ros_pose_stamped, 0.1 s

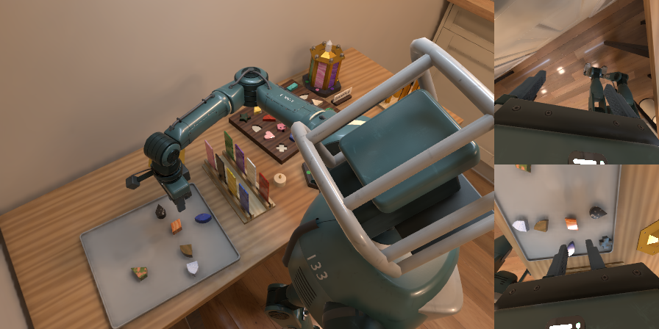R 440 -201 114, 0 0 -100, 68 -73 0, 35. L 311 362 233, 0 0 -100, 0 -100 0, 110. Base. Camera 208 295 922, 6 -62 -78, -99 -10 0
right_pose: {position: {x: 0.4400, y: -0.2005, z: 0.1144}, orientation: {x: 0.931, y: 0.364, z: -0.001, w: 0.001}}
right_gripper: {position: 0.0346}
left_pose: {position: {x: 0.3115, y: 0.3619, z: 0.2326}, orientation: {x: -1.000, y: 0.000, z: 0.000, w: 0.000}}
left_gripper: {position: 0.1100}
base: {forward: 0.0000, left: 0.0000, turn_left: 0.000}

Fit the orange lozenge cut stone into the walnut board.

right_pose: {position: {x: 0.4509, y: -0.1827, z: 0.0647}, orientation: {x: 0.933, y: 0.361, z: 0.004, w: 0.001}}
left_pose: {position: {x: 0.3116, y: 0.3617, z: 0.2325}, orientation: {x: -1.000, y: 0.000, z: 0.000, w: 0.000}}
base: {forward: -0.0001, left: 0.0001, turn_left: 0.000}
